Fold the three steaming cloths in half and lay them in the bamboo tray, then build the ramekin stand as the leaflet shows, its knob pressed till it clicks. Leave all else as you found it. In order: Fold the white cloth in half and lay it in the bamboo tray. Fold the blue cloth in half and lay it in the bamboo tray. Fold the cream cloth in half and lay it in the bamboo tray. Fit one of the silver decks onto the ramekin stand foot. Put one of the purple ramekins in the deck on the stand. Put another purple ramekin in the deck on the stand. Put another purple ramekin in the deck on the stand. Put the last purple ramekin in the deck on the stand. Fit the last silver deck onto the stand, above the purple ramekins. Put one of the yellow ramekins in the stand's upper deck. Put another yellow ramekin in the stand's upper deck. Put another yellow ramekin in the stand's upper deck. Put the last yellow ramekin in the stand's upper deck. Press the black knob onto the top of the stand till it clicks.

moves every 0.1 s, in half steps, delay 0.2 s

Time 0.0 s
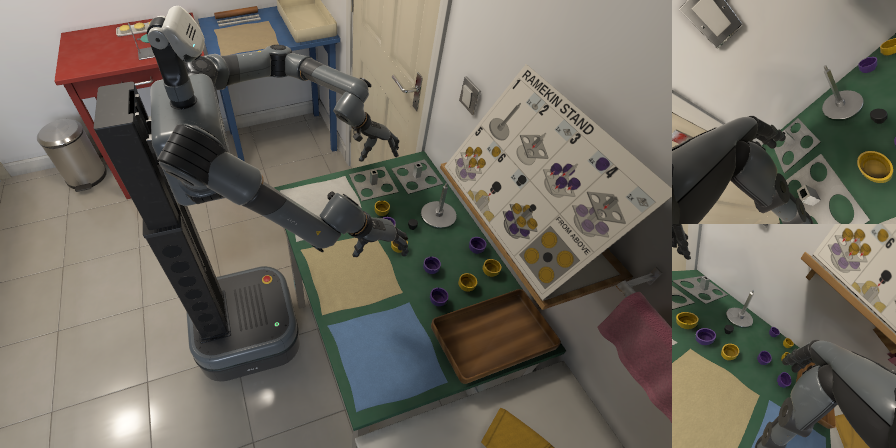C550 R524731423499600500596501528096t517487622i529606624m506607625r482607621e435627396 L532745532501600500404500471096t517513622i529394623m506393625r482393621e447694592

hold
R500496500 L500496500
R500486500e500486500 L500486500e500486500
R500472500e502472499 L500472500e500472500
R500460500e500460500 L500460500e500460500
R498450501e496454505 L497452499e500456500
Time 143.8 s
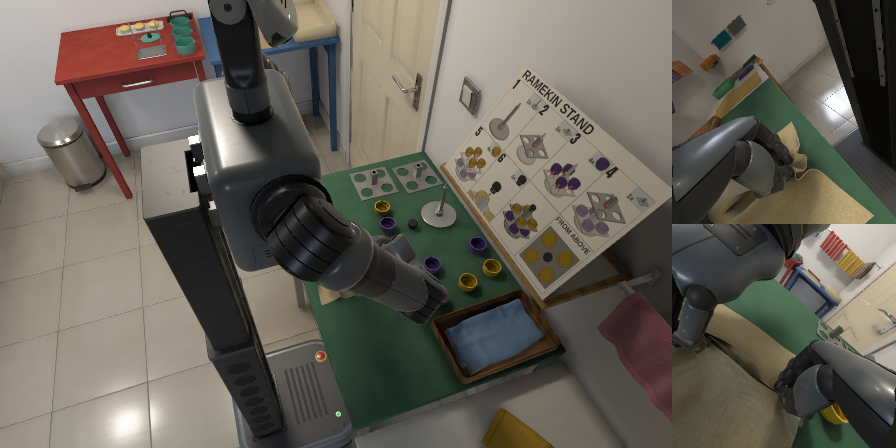C550 R525783447500600500469500595000t517548619i524555624m506554623r487552621e536680358 L490782435501600498469502595000t517457620i524443624m506442623r487445621e455669511

R502488499t504517492m500494497 L500488500i499516494r500502500
R500478500i499483492m500494497r500499500 L500480500
R500472500t504518491i499482492m500493497r500499500 L500474500t504479490m500508497
R499470498r500499500 L499472498t504478490i499517493
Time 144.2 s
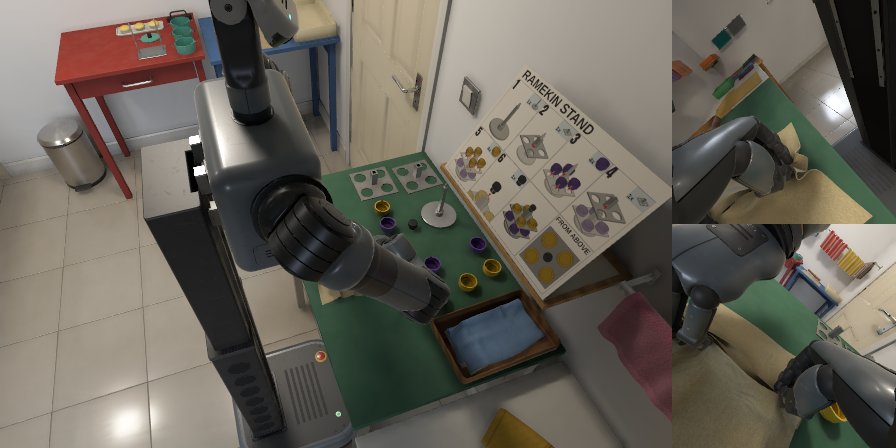C550 R526782446500600500469500595000t517548619i524555625m506553623r487550621e538678358 L490781435501600499469502595000t517456621i524443624m506443624r487446621e455668511

R499470498r500499500 L499472498m500508497
R500472500t504518491r500499500 L500474500t504478489m500509496r500501500
R500480500 L500482500t504477489r500502500
R500488500 L500488500i499518493
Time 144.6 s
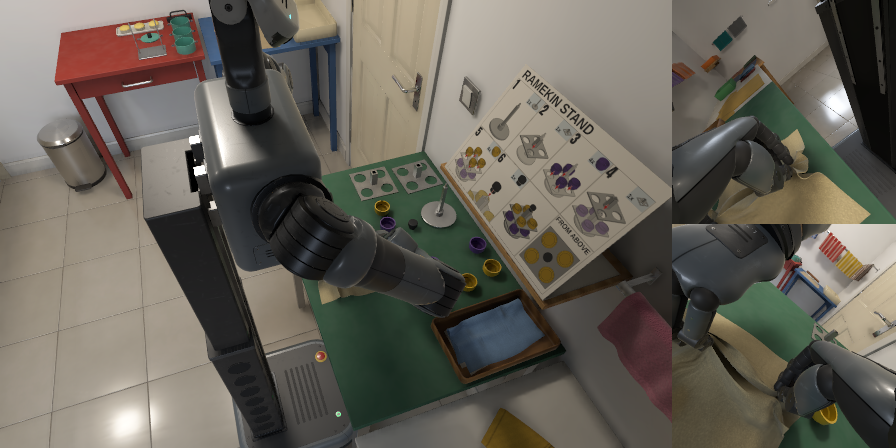C550 R526775446500600500470500595000t517548620i524555625m506553624r487549621e544672358 L490775435501600499469502595000t517456621i524443624m506443624r487447621e455664514

R500494500t504519490m500492496
R499498498i498481492 Lm500509496
hold
Rr500499500 Lt504476488i498518492m500510496
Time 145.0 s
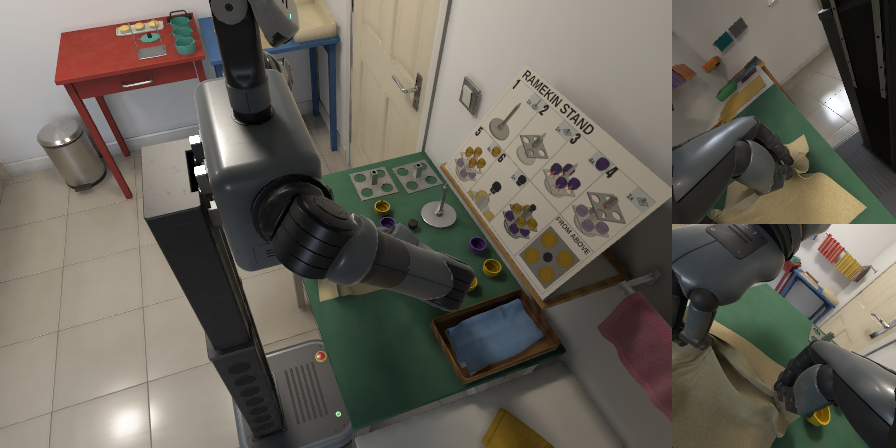C550 R526772446500600500470500595000t516549620i524555625m506553624r487549621e547669358 L490772435501600499469502595000t517456621i524443625m506444624r487449621e455662515

Lr500501500
R501506502 L500504500
R499514503 L499512498i498519492
R499518503 L499516498
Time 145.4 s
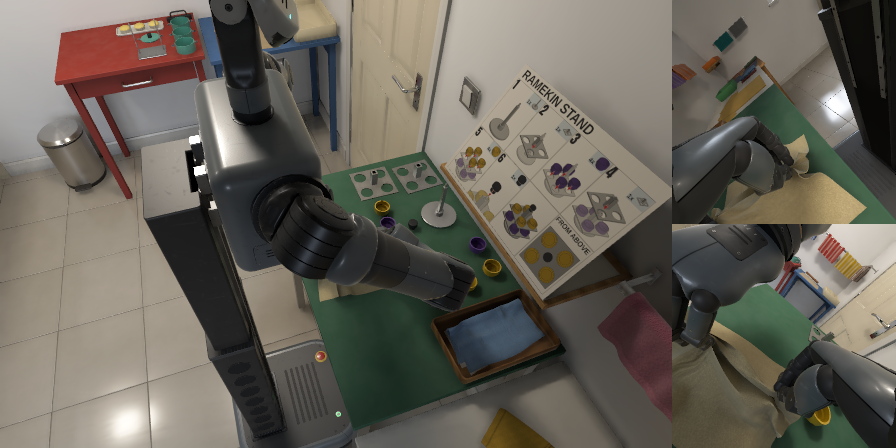C550 R526772446500600500469500595000t516548620i524554625m506553624r487548621e547669358 L490772435501600499469502595000t516456621i524443625m506444625r487449621e455662515

R501518502 L499518498
R500512500t503515493i499484493m500494497r500502500 L500512500t504480491i499515493m500507496r500499500
Rt502501499i500495497m500501499r499507500 Lt502494497i500506497m500502498r499494500
Rt501488503i501506500m500506500r499510500 Lt501507501i500498499m500496499r499490500
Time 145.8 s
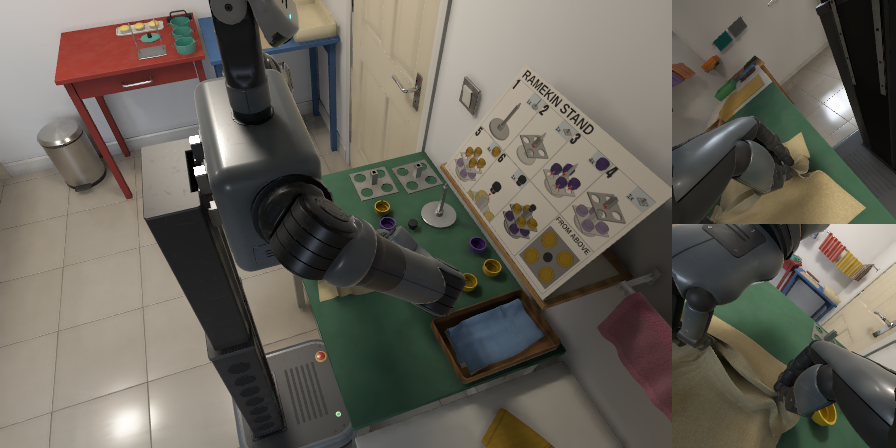C550 R526776446500600500469500595000t516548620i524554625m506553624r487548621e543673358 L490776435501600499469502595000t516457622i524444625m506445625r487450621e455664514

R500500500t501485503i501507500m500508500r499507500 Lt500511502i500496500m500495500r499490500
Rt500486503m500507501r499507500 Lt500512502i500496500r499494500
Ri500503500 Lt500507502
Rt500498501 Lt500502500
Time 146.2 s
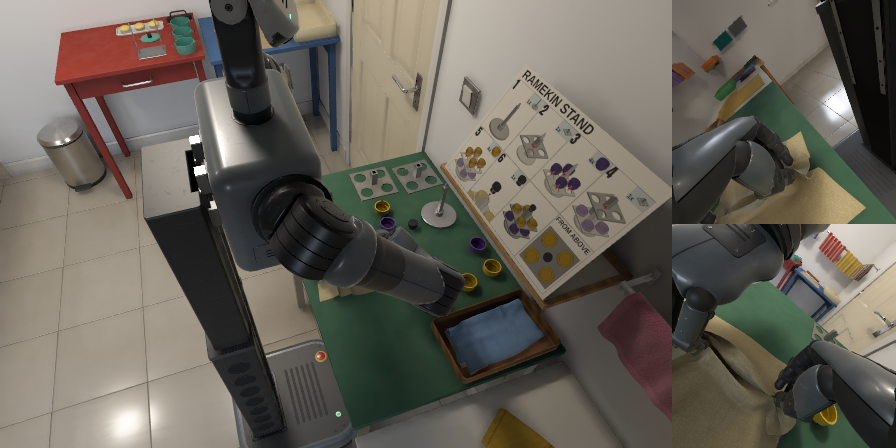C550 R526776447500600500469500595006t517537623i525560625m506559624r487557621e543673358 L490776435501600499469502595007t517464623i525441624m506441624r486440621e455665513

Rt500498501i500501500m500501501r500503500 Li500499500m500499500r500499500
Rt500495500i500505500m500506500r499506500 Lt500504500i500495500m500495500r500495500
Rm500505500 L500498500m500495500
hold
hold
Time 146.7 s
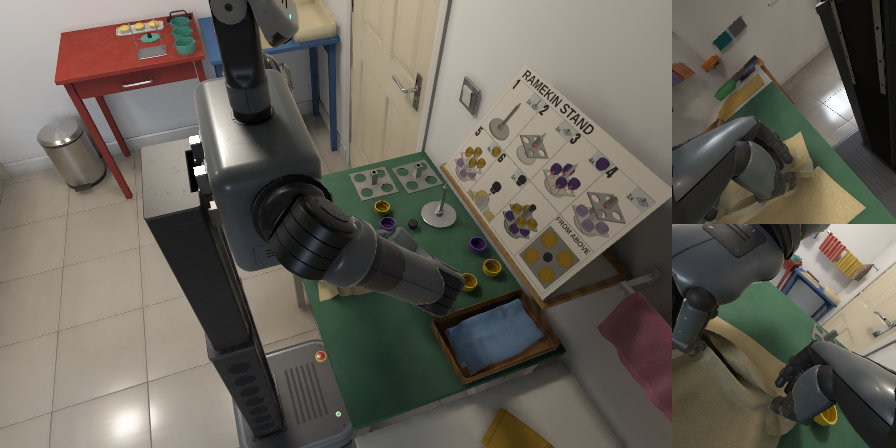C550 R526776447500600500469500595015t517531624i525562625m506562625r486563621e543673358 L490776435501600499469502595014t517468623i525438624m506438624r486437621e455665513

hold
Rt500499500i500501500m500501500r500501500
R500498500t500494500i501506500m500506500r499506500 Lt500506500i501494500m500494500r499494500
hold
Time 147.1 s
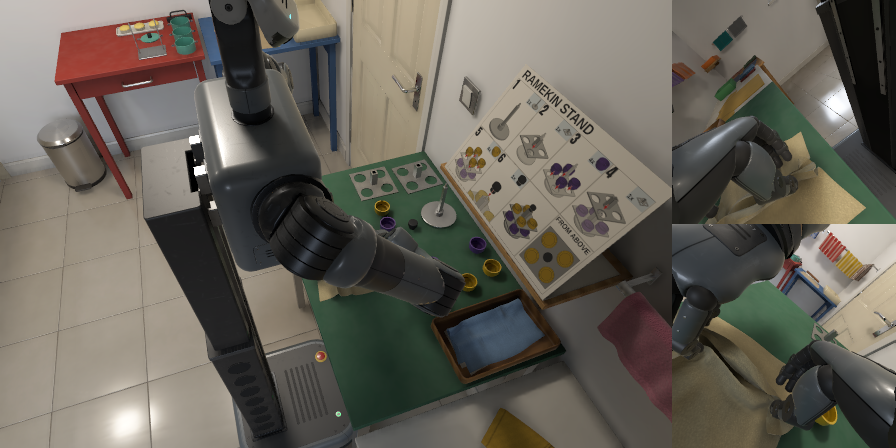C550 R526776447500600500469500595022t517528623i525566625m506566624r486566621e543673358 L490776435501600499469502595021t517472624i525434624m506434625r486434621e455665514

hold
Rr500501500
hold
Rt500499500m500501500r500501500
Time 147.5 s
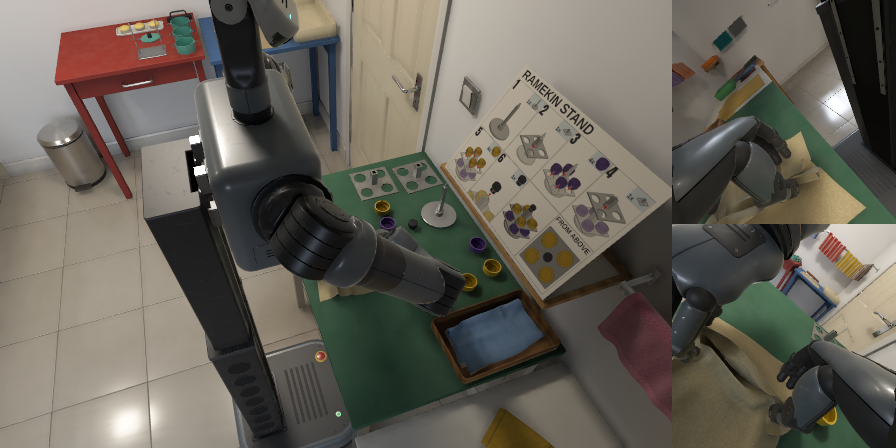C550 R526776447500600500469500595033t517522623i526572625m506572624r485572621e543673358 L490776435501600499469502595033t517478624i526429624m506428625r485428621e455665514

R501496497t500498500i500501500 L501494497t500502500i500499500m500499500r500499500
R502490495m500501500 L502488495t500501500i500500501m500499500r500500499
R505486484i500501500m500501500r500501500 L503484485t500502500i500498500m500499500r500499500
R508486473t500501500i500499500m500499500r500499500 L508484473t500498500i500501500m500501500r500502500
R512492462t500503500i500498500m500499500r500498500 L512492459i500502500m500502500
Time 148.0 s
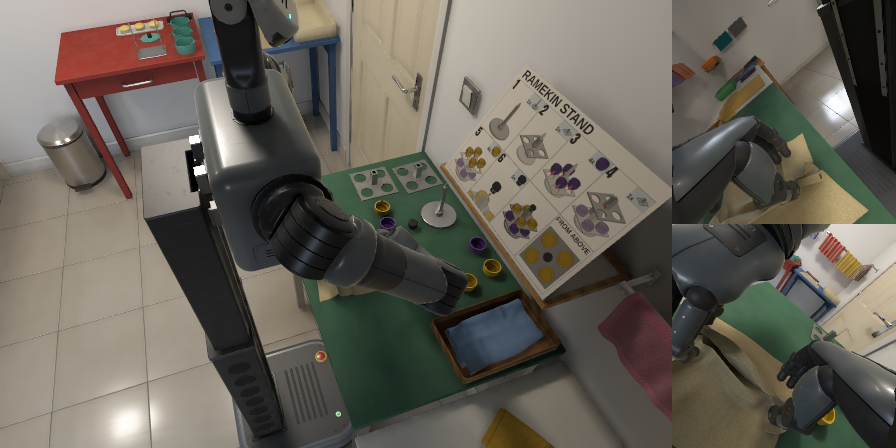C550 R526775446500600500469500595036t517521623i526573625m506573624r485573621e544672358 L490774434501600499469501595035t517479624i526428625m506427625r485428621e455664514

R515500451t500500501i500499500 L515500451i500501500m500501500
R516508449t500504500i500496500m500496500r500496500 L515508451t500498500i500501500r500504500
R514514454t501507499i500495499m500497500r500495500 L512512455t501491498i500505499m500503499r500504500
R509524470t500501500i500499500m500499500r500499500 L508522468t500497500i500504500m500503500
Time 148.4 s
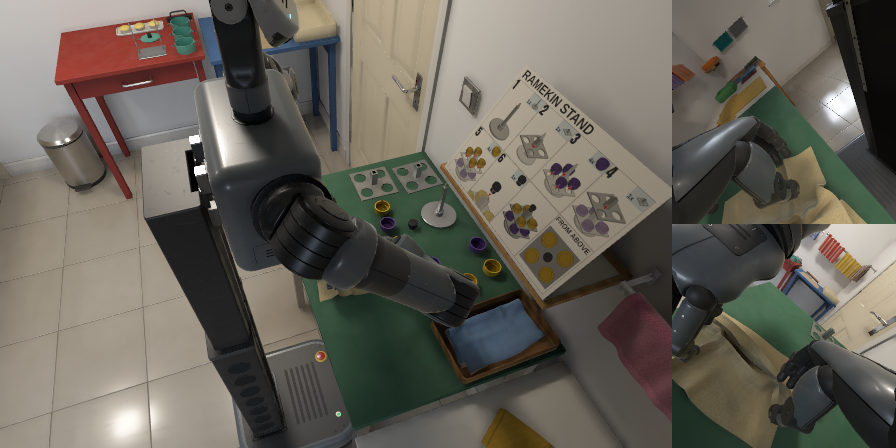C550 R529773437500600500470500595033t516522624i526571625m506572624r485571621e547669351 L493773425501600499469502595032t517477624i526429625m506429625r485429621e459667512

R504536486t500503500i500497500m500496500r500497500 L503534485t500497500i500505500m500505500r500502500
R500534496t500505499i500497499m500498499 L500534496t500502500i500499500m500499500
R499524498t500499500i500499500m500499500r500499500 L500524500t501492498i500505499m500502499r500501500
R502514499t500501500i500499500m500499500r500499500 L502512499t500501500i500501500m500500501
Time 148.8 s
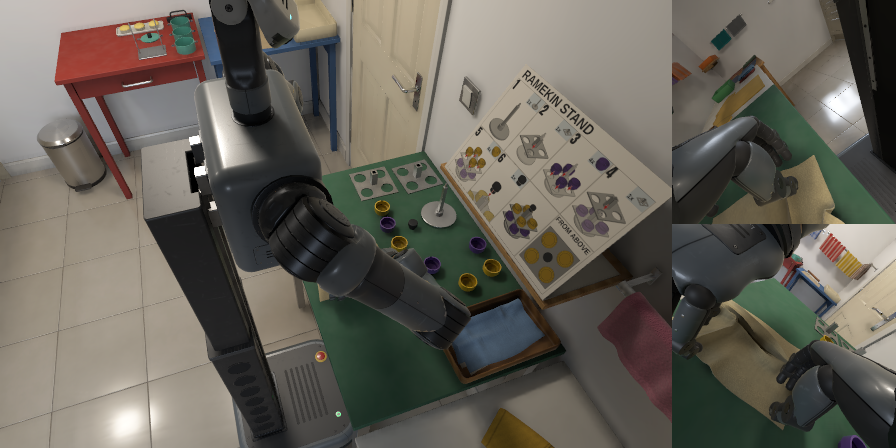C550 R530780431500600500469500595025t517526623i525567625m506568625r486567621e543674343 L494779419501600499469501595023t517473623i525434625m506433624r486433621e461673506

Rt501510497i500494499m500497499r500495500 Lt500493499i500505499m500503500
Rt500501500i500499500m500498500r500499500 Lt501486496i499508498m500505499
Rt501507499i500497500m500498500r500496500 L500500500t500502501i500499501m500501500
Rt499494502i500503501m500501501r500502500 Li500496501
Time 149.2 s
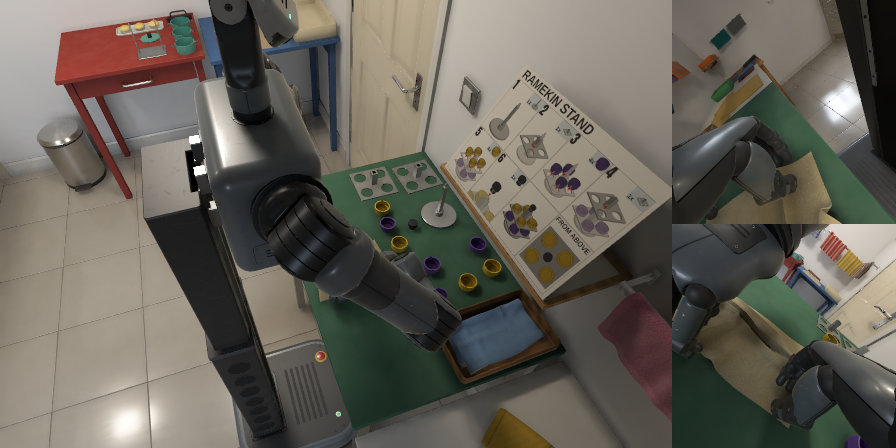C550 R530782431500600500469500595015t517532622i525563624m506565624r486564621e540677343 L495781419501600499469502595017t517468622i525437624m506434624r486434621e461675505

R498500501t500496501r500501500 L497502504t499510503m500499501
R499502503r500503500 L497502506
R499504507r500501500 L496504514
R498508508 L496506518
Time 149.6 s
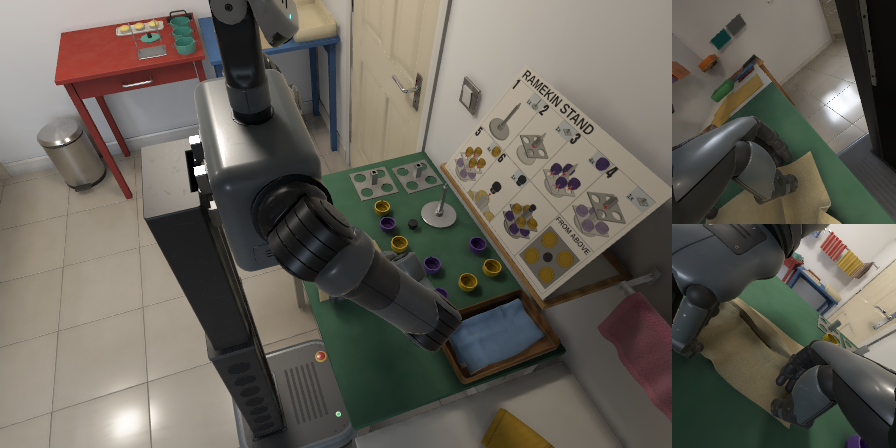C550 R530782431500600500469500595020t517529623i525565624m506566624r486565621e540677344 L494781420501600499469502595020t517471624i525435624m506434625r486434621e461675505

R496506509 L495506516
R497504506 L496506514
L497506511t500503500
R499506503t500503500 Lt500505501
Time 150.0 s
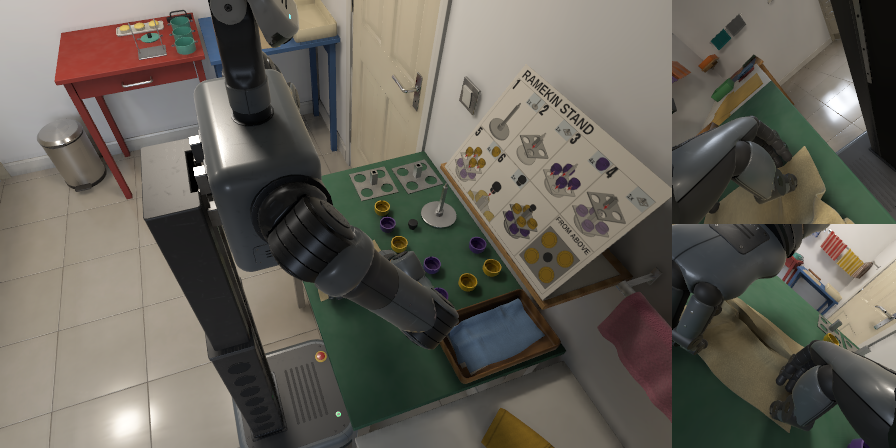C550 R530783433500600500469500595023t517526624i525565624m506566625r486566621e539678345 L494782422501600498469502595018t517469623i525435624m506435625r486434621e459675506

Lt499507501
Rt500504500 Lt499508501
Rt500505500
R501506497 L499506503t499509502
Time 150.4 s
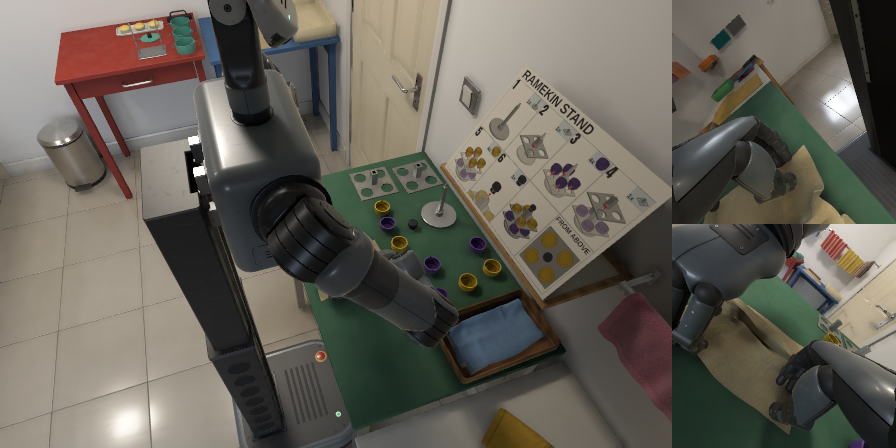C550 R530783433500600499470501595024t517525624i525565625m506566625r486566621e539678346 L494782423501600498469502595017t517468623i525435624m506435625r486434621e459674506

R502506495t500506499 L501506497
R504506486 L502506492t500508502
R507506478t500504499 L505506484
R508506473 L508506477t500505501
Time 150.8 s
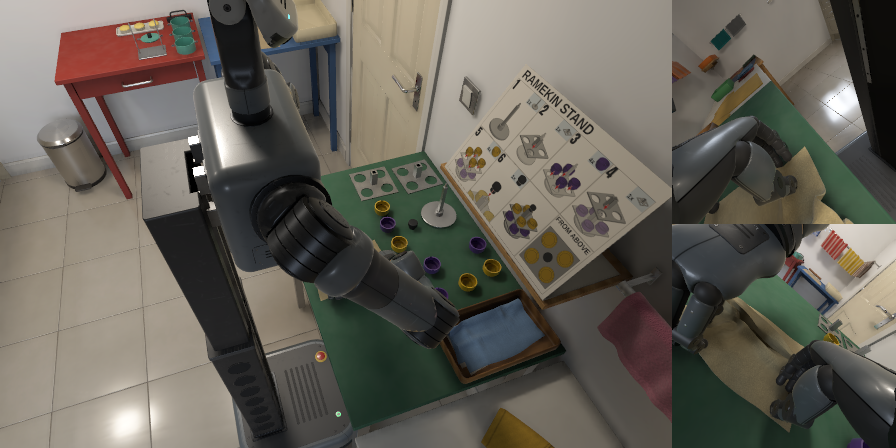C550 R530783432500600499469501595021t517528624i525565625m506566625r486566621e539678345 L494782422501600499469502595021t516472623i525435624m506435625r486434621e459675506

R511506465 L510508472t500501500
R512506462t500498500i499494499 L510508468t501496500
R512506462t500497501i499493499 L512508467t501489499
R513506461 L514506463t502482499
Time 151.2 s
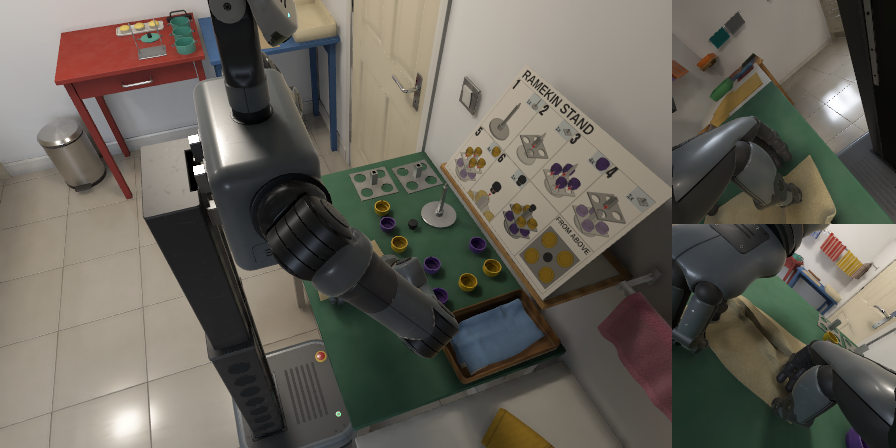C550 R531783427500600500469500595020t517532623i526570625m506566625r486566621e538678341 L495782418501600500469500595036t516487625i525435624m506435625r486434621e461676504

R514506463t500497501i499493499 L513506461t502476498
R514506463 L512506462t503473497
R513506464t500495501i500495499 L512506462t503470496
R514506463t500494501i500497499 L512506459t504468494
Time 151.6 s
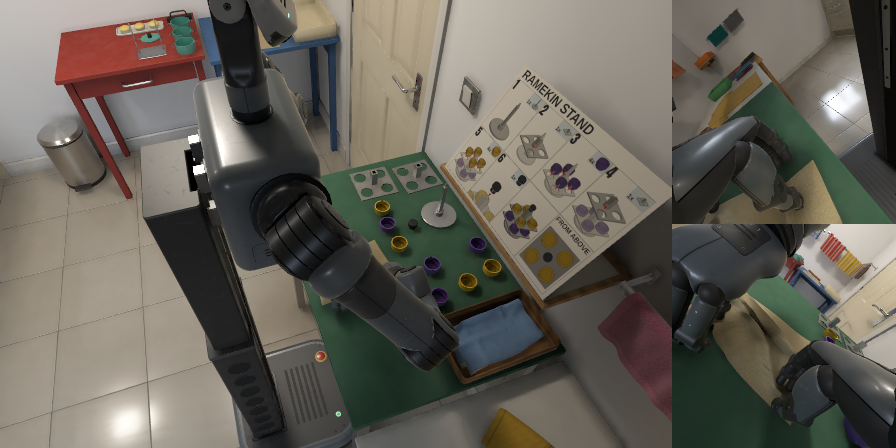C550 R533783421500600500469500595018t517532623i525565625m506566625r486566621e538678335 L497782412500600501469499595039t515490625i525435624m506435625r486434621e464679500

R513506461t500493501 L511508460t504469493
R513506461t500492501i500501500 L511508460t505473493
R513506464t499491501i500503501m500499500 L511504465i500498501
R513506464t499490501i500504501 L510504468t501499500i500496501m500497501
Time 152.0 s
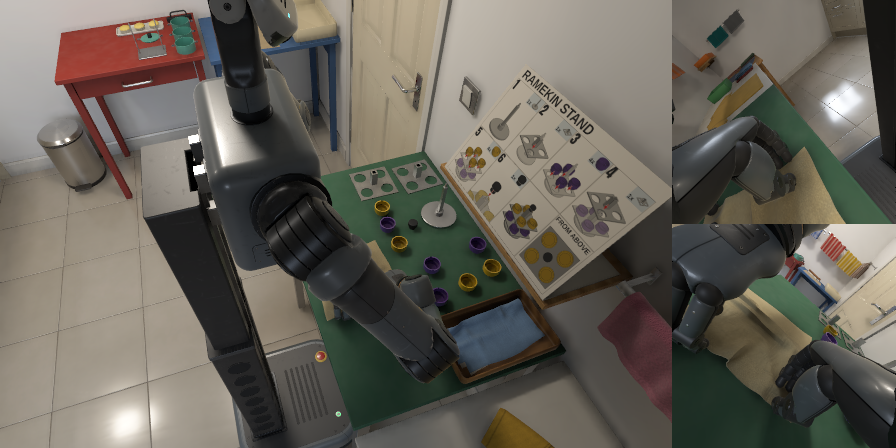C550 R535783414500600500469500595015t517532623i525561624m506566625r486566621e537677329 L499782405501600500469500595009t518463621i525437624m506437624r486434621e467682496

R509506466 L511504469t498514505i500495502m500496501
R507506471t500497501 L507504476t497517505i501494502
R507506478t500503500 L507504483t498514503i501493502m500495501
R505506484t500505500i500494499 L505506493t498511502i501494501m500499500
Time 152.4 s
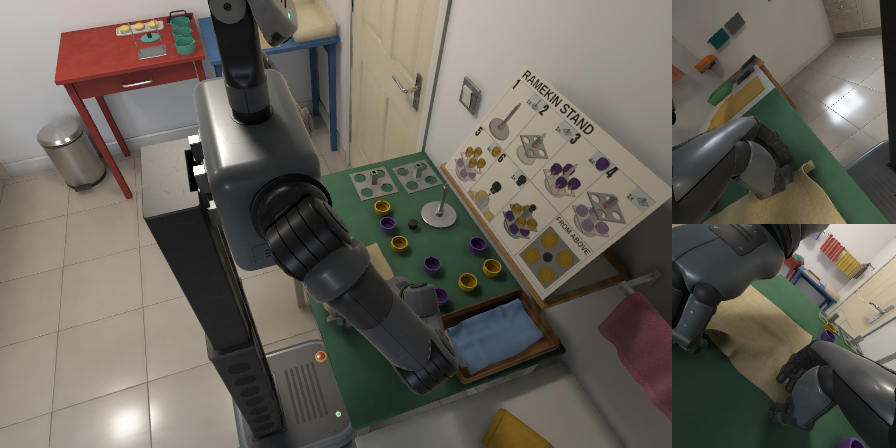C550 R537783409500600500469500595028t516523624i526570626m506565625r486566621e535676324 L501782398501600498469502595008t519461621i525438624m506436624r486434621e469685492

Ri499493498 Lt498509502m500501500
Lt498509502
Rt501502499i499493498 Lt498508502i500501500
Rt501501500i500499500 Lt498508502i500503500
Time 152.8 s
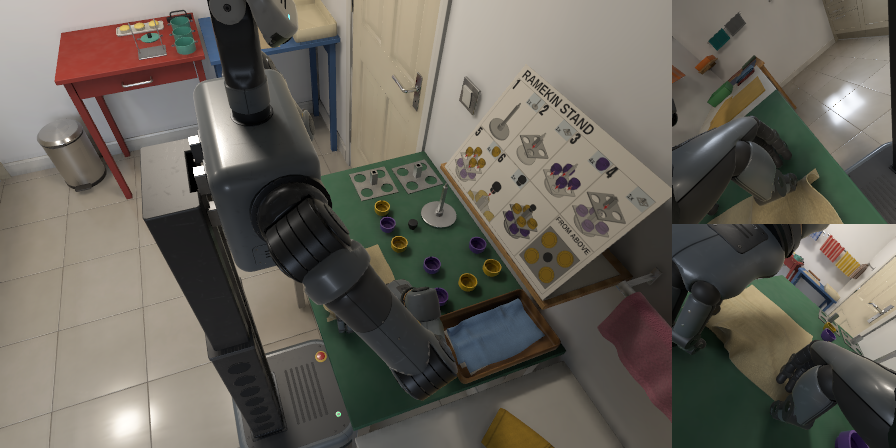C550 R537783406500600500469500595022t516528624i525566625m506565625r486566621e534676323 L501782396501600498469502595020t518469623i525431625m506434625r486434621e469685490

R502506499t501499500i500503501m500501500r500501500 L501508506t497509502i500503499r500499500
R502500499 L501504506t497510501
R499494498 L501496506t497510501
R497480504500502500500t500496500i500505500m500504500r500503500 L499482507500502500500t498512501i500497500m500497500r500497500
R495468512t500499500i500501500m500501500r500501500 L497466506t499506500i500499500m500499500r500499500
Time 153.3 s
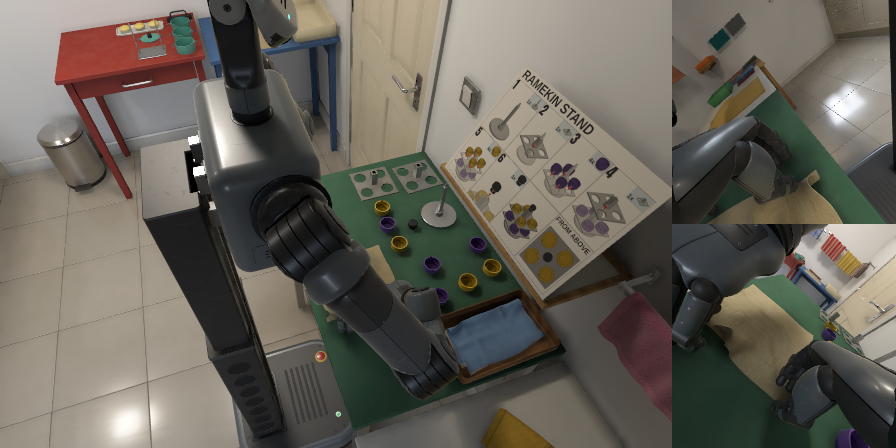C550 R538783406500600500469500595021t517528623i525565624m506566625r486566621e535676323 L501781396501600498469502595021t517472624i525434625m506434625r486433621e469685490

R491470525500502500500t500494500i501506500m500505500r500505500 L491468521500502500500t501502499i501494500m500493500r499494500e510476531
R485482544t500498500i500502500m500502500r500502500 L485482540t502495499i500497500m500497500r500498500e499472537
R483490557t500494500i501506500m500505500r499506500 L483492554t502499499i501494500m500494500r500495500e484472538
R482494559m500504500 L484494559e477472537
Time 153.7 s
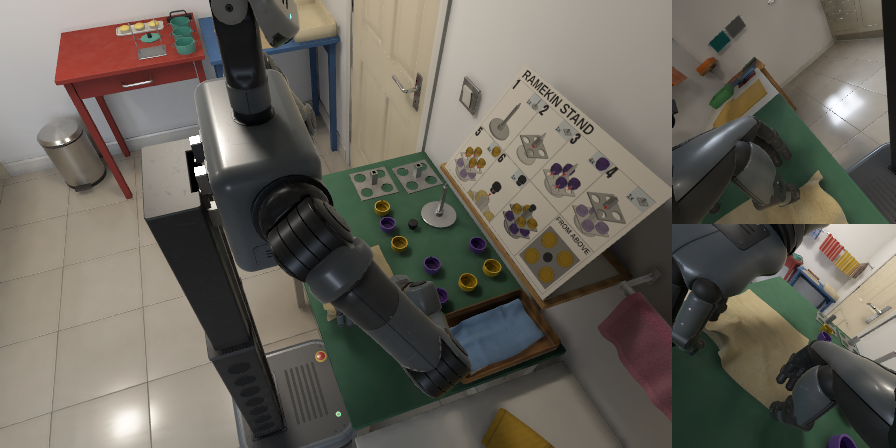C550 R537778409500600500470500596026t517526623i525568625m506569625r485569621e539672323 L500776399501600499470502596034t515482624i525432624m506432625r485431621e471682495

R480496560t500494500i500505500m500505500r500505500 L483498557t500505500i501494500m500494500r499494500
R481500558i500504500m500505500r500504500e508506554 L483502554t500504500m500495500r500495500
R484510551t500495500i500504500m500504500r500504500e497514549 L485512549t500505500i500495500m500495500r500495500
R486520546t500497500i500504500m500504500r500504500e486524546 L487524543t500502500m500496500r500496500
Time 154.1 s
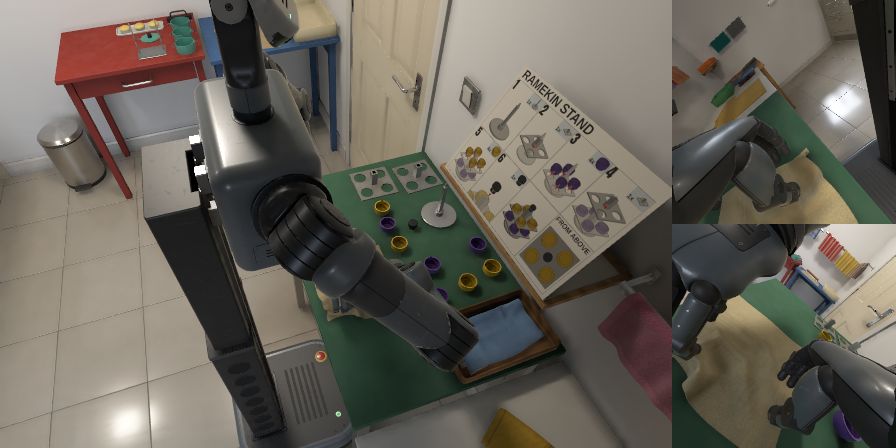C550 R533776421500600500471500596038t517520623i526574625m506574625r485575621e544671334 L497775411501600498471502596039t517481623i526425624m506425625r485425621e466676503

R487522536t500495500i500504500m500504500r500504500e483524536 L488526533t500505500i500496500m500496500r500496500
R491516525t500493500i501507500m500506500r499507500e485518524 L493520522t500507500i501494500m500495500r499494500
R496510514m500505500e490510512 L497512511t500506500
Re496504505
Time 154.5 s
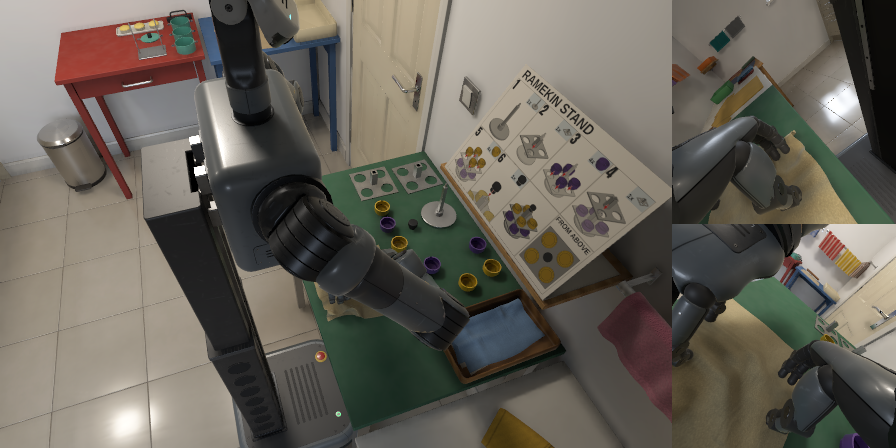C550 R530780431500600499471500596048t517515623i526579625m506580625r485579621e542675344 L494778420501600498471502596049t516485623i527420624m506420625r484420621e461674506

Ri500501500r500501500 L500500500i500499500
hold
hold
L500502500
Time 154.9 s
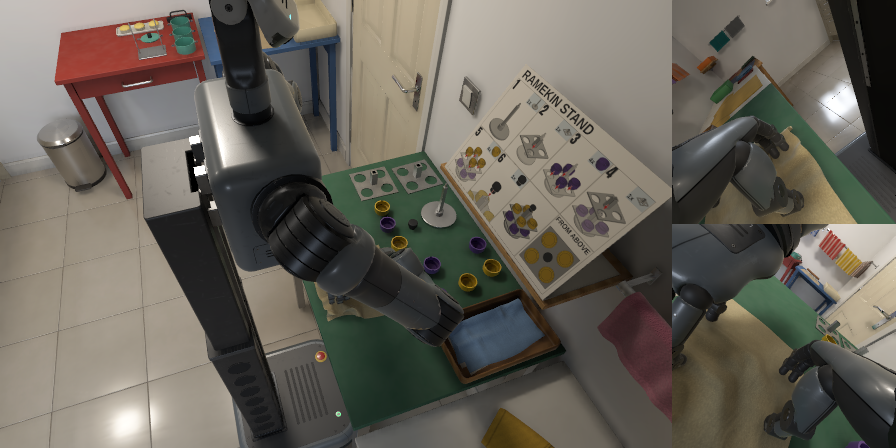C550 R529781433500600500471500596059t517509623i527585625m506584625r484585621e541676346 L494780422501600499471502596059t516491623i527415624m506416625r484415621e461674506

R500504500 L500504500
R500508500 L500506500
R501510497 L499510498
R502508499 L499510498
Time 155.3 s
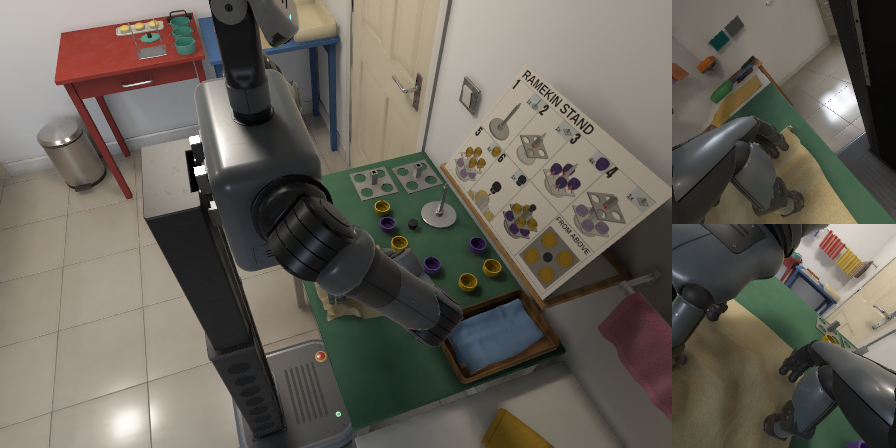C550 R529782433500600500471500596059t517509623i527585625m506584625r484585621e540677345 L494780422501600499471501596059t516491623i527415625m506416625r484415621e461674506

R500506500 L499506498
L500504500m500499500
hold
Rm500501500
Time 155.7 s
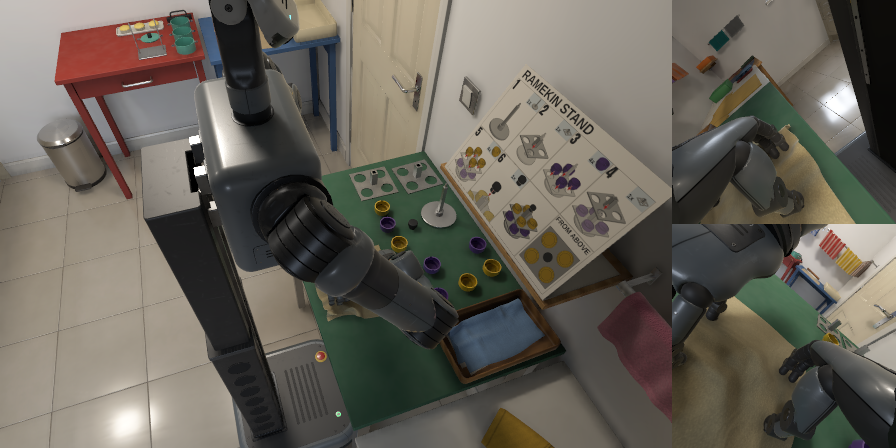C550 R529783433500600500471500596059t517509623i527585625m506584625r484585621e539678345 L493782421501600499471502596059t516491623i527415625m506416624r484415621e460675505

Lm500498500
Rt500501500i500499500m500499500 Lt501498500i500501500m500499500
Rt500504500i500498500r500495500 Lt501496500i500502500m500501500r501506500
Rt500509500i500495500m500498500r501494500 Lt501491500i500505500m500502500
Rt501515499i499492500m500496500 Lt501486500i499507500m500504500r501506500
Rt501514499m500495500r500497500 Li499507500
R500504500t501510499r500496500 Lt501490500m500503500r500503500
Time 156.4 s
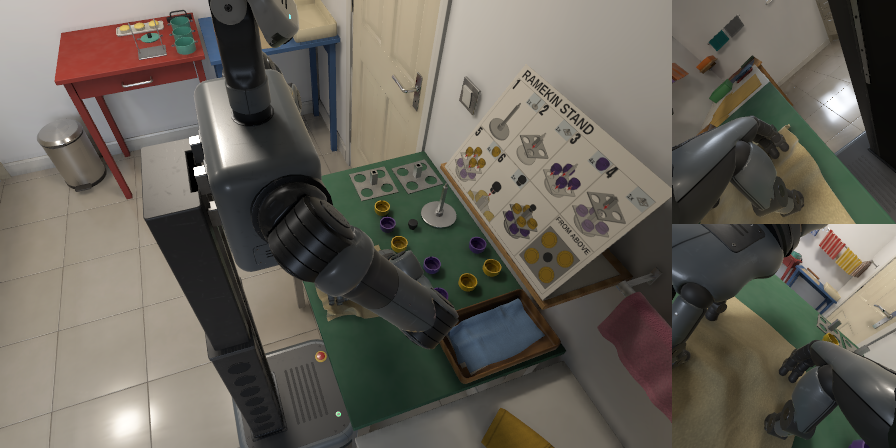C550 R529783433500600500471500596055t516512624i527582625m506583624r484580621e539678345 L493782421501600499471502596056t517490623i527417625m506417624r484420621e460675505

Rt500504500i500496500m500495500r501494500 Lt501494499m500503500r500504500
Rt500500501r501494500 L502504499t501496499
Rt500499501m500496500r500495500 Lr500503500
Rt500498500m500499500r500499500 Lt500499500i500501500r500501500
